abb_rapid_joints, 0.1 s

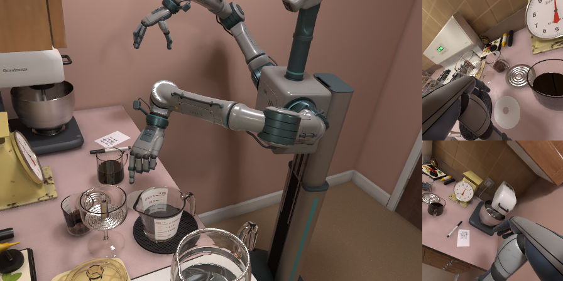R joints 151 43 65 91 -41 -96 67, 531 -153 1254, 0 0 -100, 100 9 0, 93, tips 15 -10 122, 21 103 119, 4 105 123, -13 105 119, -28 101 98. L joints 122 46 63 97 42 112 -114, 585 247 1010, -3 -6 -100, -55 -83 6, 69, tips 16 11 122, 16 -104 118, 6 -41 94, -10 -35 87, -22 -40 87. Torso joints 770. Camera 616 1107 1631, -22 -83 -51, -98 20 9
T_ROB_R: MoveAbsJ [150.9,42.6,64.9,90.6,-41.3,-95.6,67.2], vmax, fine, tool0;
T_ROB_R: g_MoveTo 93.1;
T_ROB_R: Set_thumb [14.8,-9.7,122.0];
T_ROB_R: Set_index [21.3,103.4,119.1];
T_ROB_R: Set_middle [3.9,105.1,122.9];
T_ROB_R: Set_ring [-12.6,105.4,119.5];
T_ROB_R: Set_little [-28.4,101.5,98.4];
T_ROB_L: MoveAbsJ [122.0,45.8,63.0,97.1,42.1,111.9,-113.9], vmax, fine, tool0;
T_ROB_L: g_MoveTo 68.9;
T_ROB_L: Set_thumb [16.2,11.3,122.5];
T_ROB_L: Set_index [15.7,-104.2,118.1];
T_ROB_L: Set_middle [5.8,-41.1,94.5];
T_ROB_L: Set_ring [-9.9,-35.1,86.8];
T_ROB_L: Set_little [-21.7,-40.2,86.6];
Set_torso [770.3];

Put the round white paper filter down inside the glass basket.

T_ROB_L: g_MoveTo 65.7;
T_ROB_L: Set_thumb [15.7,10.1,121.8];
T_ROB_L: Set_index [15.6,-103.4,118.3];
T_ROB_L: Set_middle [5.8,-36.7,88.1];
T_ROB_L: Set_ring [-9.2,-32.0,79.6];
T_ROB_L: Set_little [-18.7,-34.1,75.7];
